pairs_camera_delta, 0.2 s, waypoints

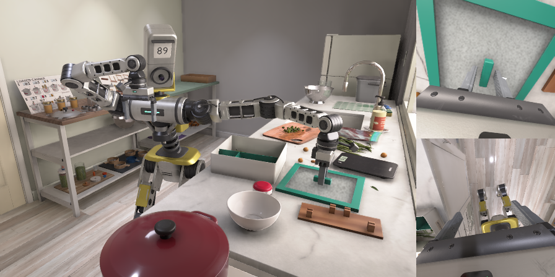R -269 -84 1133, 0 95 33, -95 -10 30, 110. L 414 147 1035, 1 95 32, -52 28 -81, 38. Base. Camera 504, 0 -95 -33

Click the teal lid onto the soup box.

R: position x=+0 y=-1 z=+0 | L: position x=+0 y=-1 z=+0 grip=-38 | base forward=+1 left=+0 turn_left=+0.0
